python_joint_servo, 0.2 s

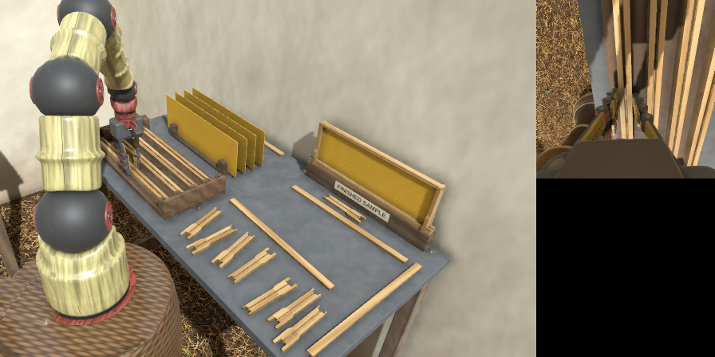R joints -19 27 36 76 0 40 -35, 622 201 44, 0 0 -100, 80 -60 0, 24. Torso joints 268. Base. Camera -506 -417 895, 81 11 -58, 19 -98 8
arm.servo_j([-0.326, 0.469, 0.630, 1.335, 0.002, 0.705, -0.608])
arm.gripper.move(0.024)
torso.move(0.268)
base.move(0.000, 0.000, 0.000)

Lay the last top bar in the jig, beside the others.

arm.servo_j([-0.325, 0.470, 0.632, 1.335, 0.003, 0.699, -0.609])
arm.gripper.move(0.013)
